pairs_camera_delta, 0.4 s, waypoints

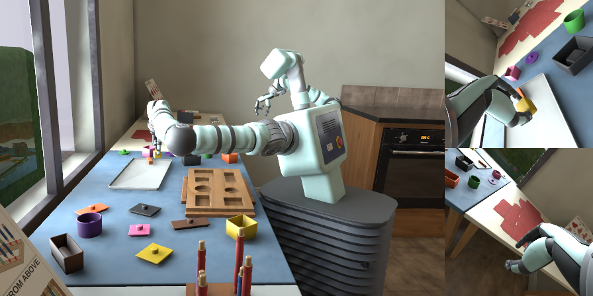R 207 -181 1755, -5 96 26, -99 -8 9, 18, tips 13 18 104, 12 61 105, 6 36 62. L -258 12 1327, -6 96 26, 35 26 -90, 15, tips 13 -20 104, 12 -57 105, 5 -37 58. Base. Camera 1247, 5 -96 -26

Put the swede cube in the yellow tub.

R: position x=+0 y=+0 z=+0 grip=-1 thumb thumb_x=+0 thumb_y=+0 thumb_z=+0 index index_x=+0 index_y=+0 index_z=+0 middle middle_x=+0 middle_y=+0 middle_z=+0 | L: position x=+134 y=+14 z=-77 rotation rx=-1.4 ry=+23.4 rz=+5.7 grip=-15 thumb thumb_x=+0 thumb_y=-4 thumb_z=-1 index index_x=+0 index_y=+4 index_z=-1 middle middle_x=+0 middle_y=+0 middle_z=+0 | base forward=+0 left=+0 turn_left=+0.0
